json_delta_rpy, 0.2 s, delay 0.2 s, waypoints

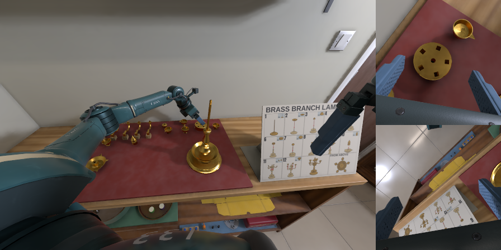R 320 -148 343, 0 0 -100, 0 100 0, 110. L 654 240 96, 46 -37 -81, -63 -78 0, 92. Base. Head 26 37. Camera 108 38 487, 72 35 -60, 44 -90 0

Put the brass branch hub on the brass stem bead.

{"right": {"position": {"x": -0.2, "y": 0.0, "z": 0.0}}, "left": {"position": {"x": 20.6, "y": -2.9, "z": -10.9}, "rotation": {"roll": 0.6, "pitch": -0.3, "yaw": 0.4}}, "base": {"forward": 0.2, "left": 0.0, "turn_left": 0.0}, "head": {"pan": -0.5, "tilt": -0.1}}
